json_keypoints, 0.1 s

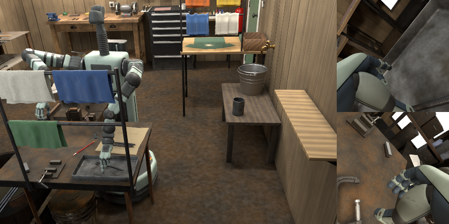R 426 -263 885, -1 0 -100, 100 -1 -1, 39, tips 12 13 104, 18 65 105, 3 65 105, -11 65 102. L 653 224 756, 2 0 -100, -99 -14 -2, 60, tips 13 11 103, 12 -88 104, 6 -37 62, -8 -34 55. Base. Camera 1741 892 1724, -85 -24 -47, -25 97 -4
{"right": {"points": [426.9, -263.3, 1004.9, 396.2, -263.0, 885.1, 455.7, -263.3, 884.6], "thumb": [12.0, 13.3, 104.3], "index": [17.9, 65.4, 105.0], "middle": [2.8, 65.3, 105.2], "ring": [-11.0, 65.5, 101.9]}, "left": {"points": [651.6, 223.5, 876.2, 613.8, 218.2, 755.6, 693.1, 229.7, 756.9], "thumb": [13.1, 10.6, 103.2], "index": [12.4, -87.6, 104.3], "middle": [5.6, -36.6, 62.1], "ring": [-8.3, -33.8, 55.3]}, "base": [0.0, 0.0, 0.000]}

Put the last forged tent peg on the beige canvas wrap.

{"right": {"points": [427.2, -263.3, 1004.7, 396.3, -263.0, 885.0, 455.9, -263.3, 884.4], "thumb": [12.1, 13.1, 104.3], "index": [17.9, 64.8, 105.0], "middle": [2.9, 65.1, 104.5], "ring": [-10.9, 65.7, 101.9]}, "left": {"points": [651.9, 223.4, 876.8, 614.0, 218.1, 756.2, 693.4, 229.5, 757.5], "thumb": [13.0, 10.1, 103.7], "index": [12.3, -89.4, 104.2], "middle": [5.6, -36.6, 62.2], "ring": [-8.3, -33.8, 55.4]}, "base": [-0.2, 0.0, 0.000]}
